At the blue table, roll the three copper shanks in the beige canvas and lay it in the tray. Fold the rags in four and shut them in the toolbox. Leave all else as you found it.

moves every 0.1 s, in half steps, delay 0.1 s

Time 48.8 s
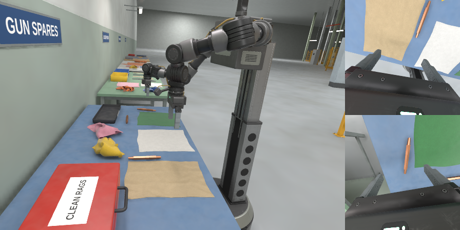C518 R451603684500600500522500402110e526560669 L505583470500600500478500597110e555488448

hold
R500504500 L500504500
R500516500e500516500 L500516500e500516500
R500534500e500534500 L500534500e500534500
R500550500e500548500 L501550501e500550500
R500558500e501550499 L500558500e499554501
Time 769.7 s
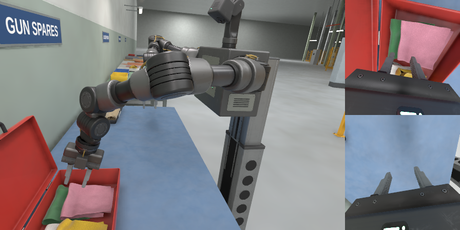C518 R469598568500600500599500516061e470502622 L430609393469595494593531517043e501516373

L527456463499500507497
L523456458499500507497
L523460456499500507500
L518466461
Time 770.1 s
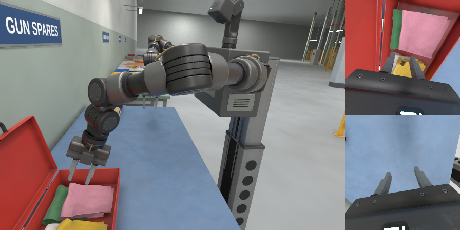C518 R469597568500600500599500516061e470502623 L435601385464593494592536517040e510512365

L512478470499500504500
L505488486
L503496494
hold
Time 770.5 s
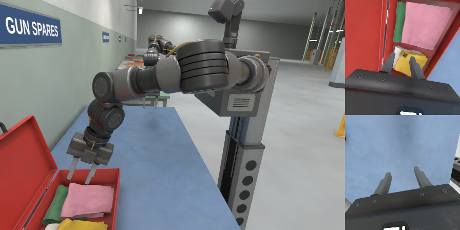C518 R469597568500600500599500516061e470502623 L437598381463593493591538517040e514510362

hold
L503510494500500497496
L507520487500500497488e501504499
L511534480501500496500e503508497
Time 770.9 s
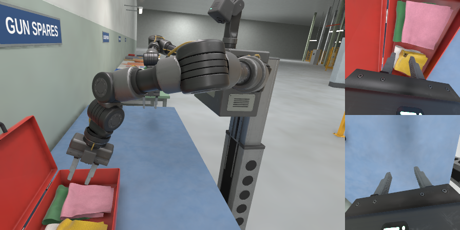C518 R469597568500600500599500516061e470502622 L437599380464593493592537516028e514511362

L514542474501500496492
L515548476500500494500
L514548477500500494492
L512548479501500496500
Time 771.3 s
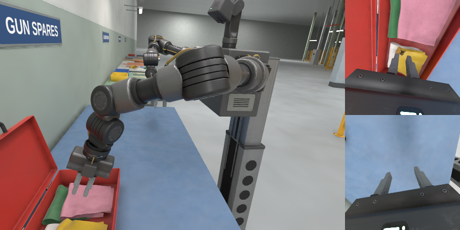C518 R469597568500600500599500516061e470502622 L440608376467594494593534517012e514515361

L511548480501500496497
L511550483501500496500
L510550484
L508554486
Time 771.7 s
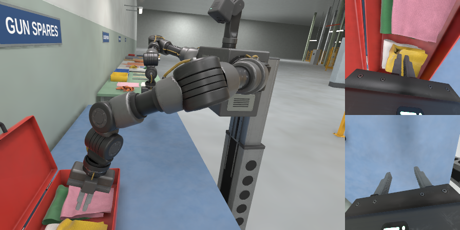C518 R469597568500600500599500516061e470502622 L442618372470595495594531517008e514521361

L505554486
L503550489500500500500
L496546490500500500503
L479534491500500500503
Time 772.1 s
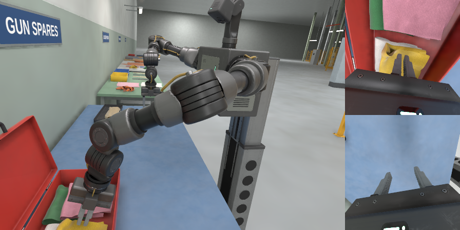C518 R469597568500600500599500516061e470502622 L442628369470595495594530517011e513527362

L462524488500500500497
L449512490e457512536
L447506488
L443502490
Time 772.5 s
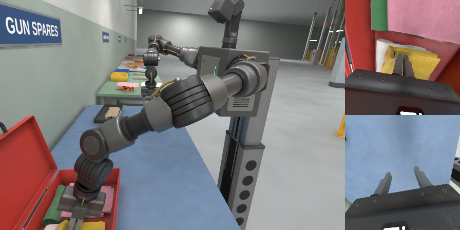C518 R469597568500600500599500516061e470502622 L433631367470595495594530517005e506530369

L445502489
L455492493
L467478494
L486462497499500504500
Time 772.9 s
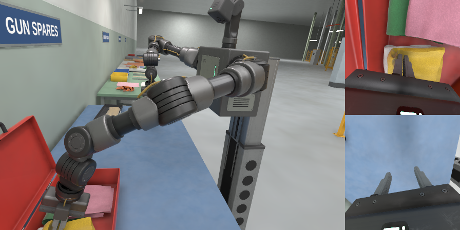C518 R469598568500600500599500516061e470502622 L424629366470595495594530517005e499532376

L497452503
L510446507499500507500
L512448514499500507500
L515448517499500507500
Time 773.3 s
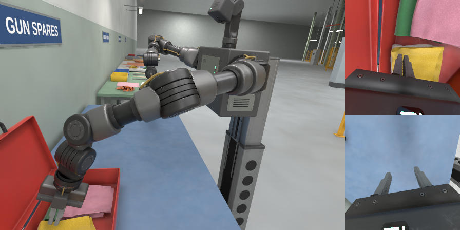C518 R469597568500600500599500516061e470502622 L425619367466594494592535516005e503526371

L515450519499500504505
Re500498500 L516450518499500507500e526462475
L515450519499500507513
L513450518499500510500
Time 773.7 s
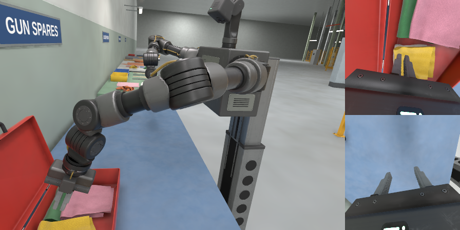C518 R469597568500600500599500516061e470502622 L428609371461592493591539516018e509518366

L512452520499500510507
L513452521499500510500
L510452521499500507504
L509462520499500507500
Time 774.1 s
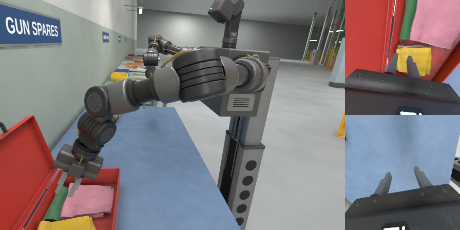C518 R469597568500600500599500516061e470502622 L430600375456589492588545516029e514514362

L506474514
L504488507500500503500
L500494503
hold
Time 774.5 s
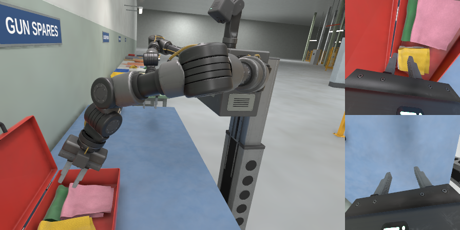C518 R469597568500600500599500516061e470502622 L431598376454588492587547516029e516512361

hold
L503512497501500496496
L507526493501500493491
L512542487501500487500
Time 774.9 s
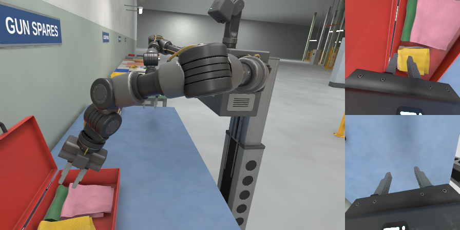C518 R469597568500600500599500516061e470502622 L432600376456589492588545516020e515513361

L514552483504500484494
L514558483504500482500e476520516
L514560483502500483496e474518519
L511558486502500483500e471524522
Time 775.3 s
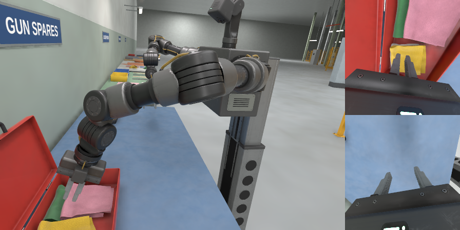C518 R469597568500600500599500516061e470502622 L434612372468594494593533517009e511517364

L511558486502500483500e472532520
L508560486503500486500e472532523
L507560484503500489500e478538520
L504558487501500490500e475538523
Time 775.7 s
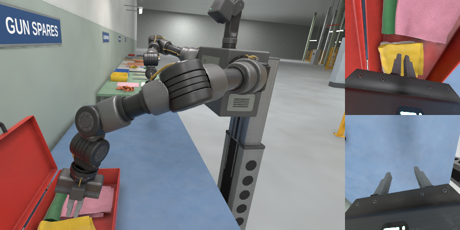C518 R469597568500600500599500516061e470502622 L435622370476597496595525517009e506523368

L505558491501500490503e476540525
L503546497500500494503
L501534499501500499503
L500516500500500500495
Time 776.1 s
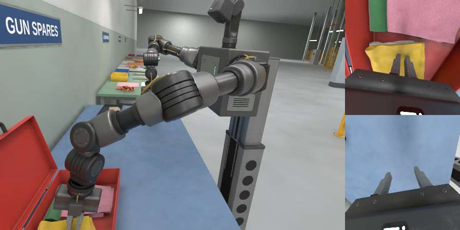C518 R469598568500600500599500516061e470502622 L436632368480598497596520517005e503530372

L500506500
L500500500
hold
hold
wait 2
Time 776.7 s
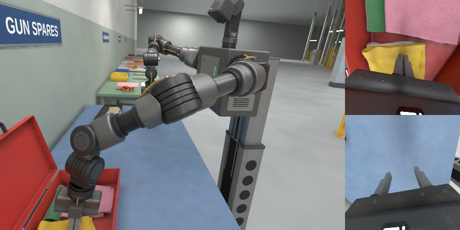C518 R469597568500600500599500516061e470502622 L436632368480598496596520517004e502530372

hold
L500500500
L500502500
hold
L500502500
L500502500
hold
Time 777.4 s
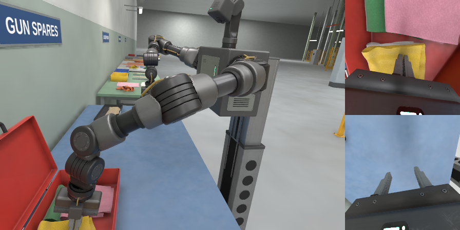C518 R469597568500600500599500516061e470502622 L436633368480598496596520517004e502531372

L499502501
L501502501
L510504501
L516502501
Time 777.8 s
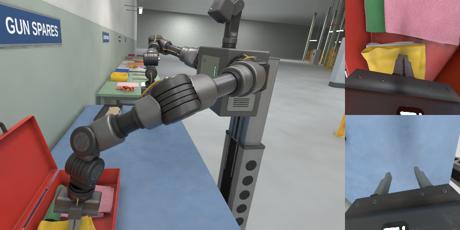C518 R469598568500600500599500516061e470502622 L437633369480598496596520517004e502531372

L518502501
L516504501
L517504502
L517504502
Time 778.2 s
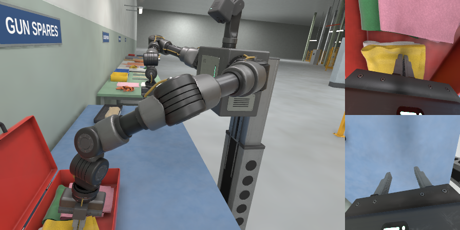C518 R469597568500600500599500516061e470502622 L439634369480598496596520517003e505530370

L518504501
L518506501
L518506501
L516506501
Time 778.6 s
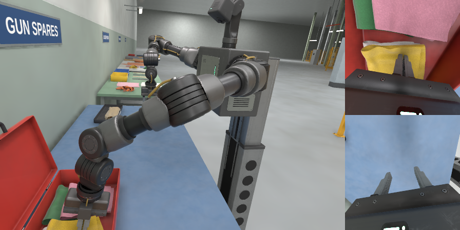C518 R469597568500600500599500516061e470502622 L443634369480598496596521517003e507530367

hold
hold
hold
L501486499500500500500
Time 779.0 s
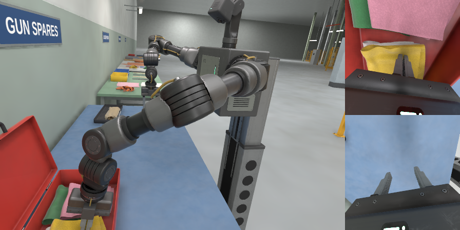C518 R469598568500600500599500516061e470502622 L444634370480598496596521517003e508530367

L501470499500500500506
L499448499500500506500
L497434500499500510509
L496422499497500511500
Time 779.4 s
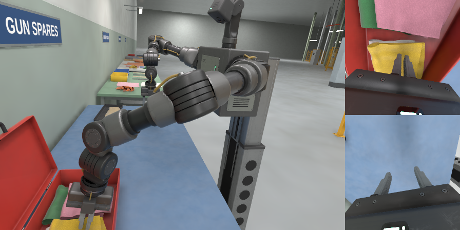C518 R469598568500600500599500516061e470502622 L444625369477597496596524517014e512525363

L493420499497500514506
L489422497497500514500
L484424499498500517506e528462482
L482424502498500517500e524460487
